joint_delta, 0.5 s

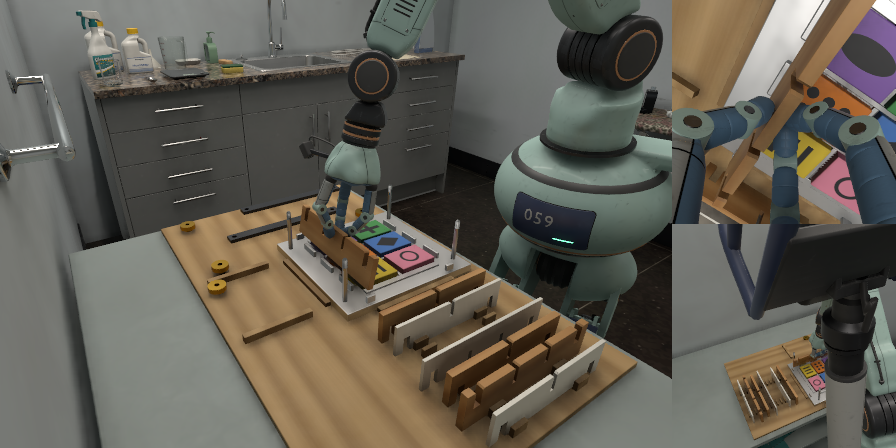R joints 29 31 118 32 12 136, 424 -229 94, 25 -7 -97, -94 24 -25, 5, tips 0 -16 146, 5 5 145, -7 5 144. Torso joints 291. Base. Camera 900 217 446, -64 -61 -46, -69 73 -1

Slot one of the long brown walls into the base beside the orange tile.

R503509499523495474495t500512494i490492493m509493494 B500500500
